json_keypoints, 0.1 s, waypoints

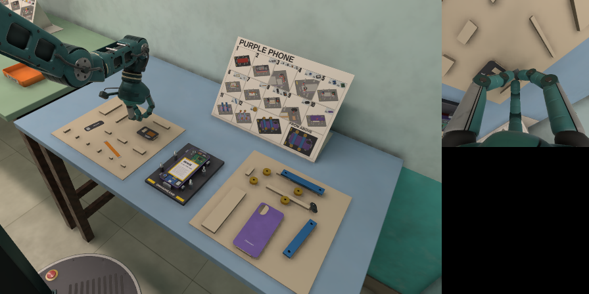R 371 363 51, 11 19 -97, 54 81 22, 9, tips 0 -12 152, 12 7 152, -11 7 153. Base. Camera 354 -531 719, 25 69 -68, 96 -29 6
{"arm": {"points": [357.6, 339.9, 168.2, 363.1, 351.3, 48.0, 379.0, 375.2, 54.6], "thumb": [0.0, -11.6, 152.2], "index": [12.4, 7.1, 152.0], "middle": [-11.4, 6.6, 152.5]}, "base": [0.0, 0.0, 0.000]}

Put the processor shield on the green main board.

{"arm": {"points": [391.7, 310.8, 174.5, 416.6, 321.9, 57.2, 419.8, 341.2, 61.4], "thumb": [0.0, -8.6, 151.1], "index": [7.5, 4.4, 149.6], "middle": [-5.4, 3.6, 149.6]}}
